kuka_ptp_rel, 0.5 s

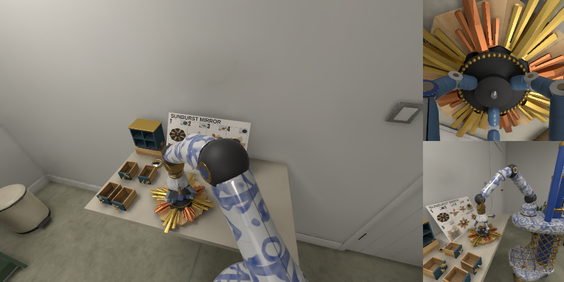R joints -35 40 4 90 -3 50 -39, 468 312 40, -1 -1 -100, 19 98 -1, 50, tips 0 -33 136, 29 17 136, -28 16 134. Torso joints 501. Base. Camera 26 155 716, 78 4 -63, 5 -100 0

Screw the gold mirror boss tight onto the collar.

PTP_REL {A1 1.61, A2 -0.85, A3 -4.81, A4 -7.76, A5 4.08, A6 8.44, A7 13.83}
GRIP(73.0)
SET_thumb({thumb_x 0.0, thumb_y -10.6, thumb_z 9.6})
SET_index({index_x 10.5, index_y 5.9, index_z 9.5})
SET_middle({middle_x -11.8, middle_y 7.0, middle_z 12.9})
